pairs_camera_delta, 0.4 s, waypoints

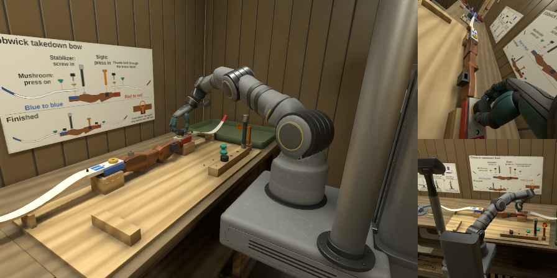R -121 -34 1019, -3 95 30, -93 8 -35, 24, tips 13 20 104, 20 57 105, 4 58 105. Base. Camera 388, 3 -96 -29

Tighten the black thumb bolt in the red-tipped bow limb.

position x=+0 y=+0 z=+0 rotation rx=-0.8 ry=+28.9 rz=+8.4 grip=-15 thumb thumb_x=+3 thumb_y=+27 thumb_z=-10 index index_x=-2 index_y=-14 index_z=-5 middle middle_x=+0 middle_y=-14 middle_z=-6 | base forward=+0 left=+0 turn_left=+0.0
